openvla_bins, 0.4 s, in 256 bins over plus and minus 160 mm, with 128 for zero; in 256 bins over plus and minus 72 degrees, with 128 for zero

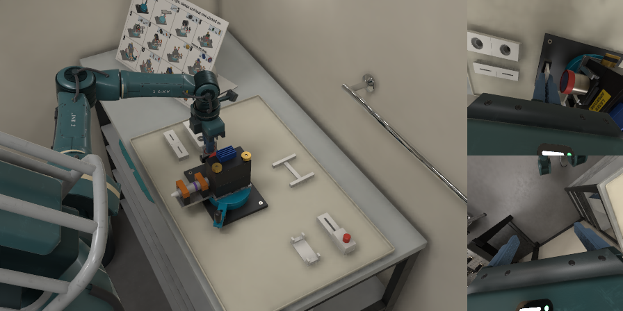R 49 386 693, 0 69 72, -6 -72 69, 110. L -67 -24 1390, 0 69 72, 47 64 -61, 3. Base. Camera 1935, 0 -69 -72

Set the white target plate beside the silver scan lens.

128 128 128 128 128 128 255 128 126 126 128 128 128 41 128 128 128
